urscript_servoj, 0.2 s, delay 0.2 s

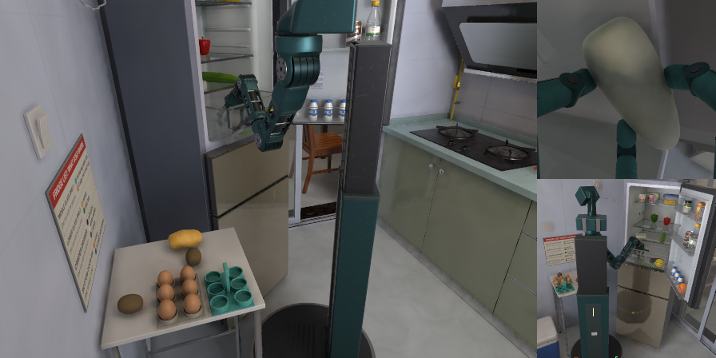R joints 56 31 109 4 -84 -157, 419 -419 1110, 41 -8 -91, -30 93 -21, 56, tips 0 -35 151, 36 21 152, -28 16 151. Torso joints 767. Base. Camera 16 1031 1529, 14 -90 -42, -99 -14 -2
servoj([0.9854, 0.5428, 1.8952, 0.0642, -1.4597, -2.7438])
rq_move(159)
set_thumb([0.000, -0.035, 0.151])
set_index([0.036, 0.021, 0.152])
set_middle([-0.028, 0.016, 0.151])
set_torso([0.767])
set_base([0.000, 0.000, 0.0000])

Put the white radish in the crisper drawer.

servoj([0.9838, 0.5310, 1.8918, 0.0635, -1.4438, -2.7440])
rq_move(185)
set_thumb([0.001, -0.033, 0.150])
set_index([0.020, 0.016, 0.148])
set_middle([-0.017, 0.013, 0.148])
set_base([0.000, 0.000, -0.0001])
